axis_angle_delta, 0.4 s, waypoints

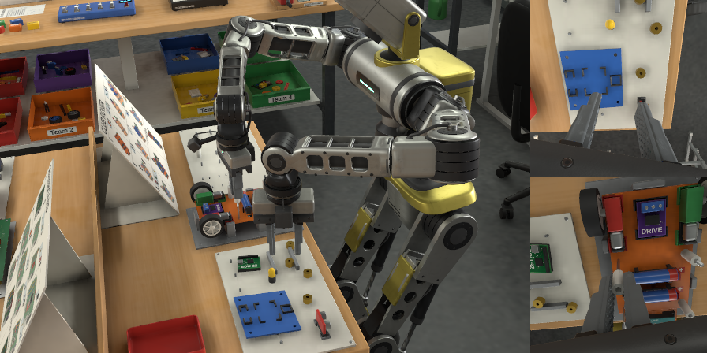R 451 32 113, 0 0 -100, 3 -100 0, 12. L 436 317 150, 0 0 -100, -94 34 0, 38. Base. Camera 769 1293 948, -25 -81 -53, -95 32 -5

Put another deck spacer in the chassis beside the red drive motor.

right position: 0.0 0.0 -0.9; gripper: 0.0
left position: 0.0 0.0 0.0
base: 0.0 0.0 0.0
